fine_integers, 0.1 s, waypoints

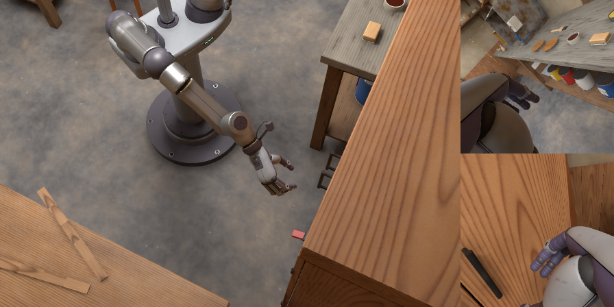R 836 -118 908, 45 57 -68, 76 -65 -3, 48, tips 16 19 137, 25 83 138, 5 84 138, -15 84 134. L 251 165 1051, -7 12 -99, 1 -99 -12, 106, tips 17 12 136, 28 -115 137, 5 -116 138, -18 -116 134. Camera 1213 -580 2290, -37 24 -90, 63 78 -5
83570,-11758,90838,-23595,-10736,-9995,4837,1650,1872,13707,2540,8340,13785,550,8378,13795,-1478,8450,13405,25111,16450,105145,-30233,-262,1046,10560,1656,1209,13575,2840,-11489,13726,550,-11559,13783,-1765,-11605,13377

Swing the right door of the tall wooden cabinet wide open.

84955,-9986,90504,-23598,-10396,-10787,4832,1663,1852,13708,2546,8317,13835,550,8388,13800,-1522,8427,13403,25080,16425,105162,-30275,-381,941,10560,1652,1207,13576,2840,-11489,13726,550,-11557,13784,-1765,-11606,13377
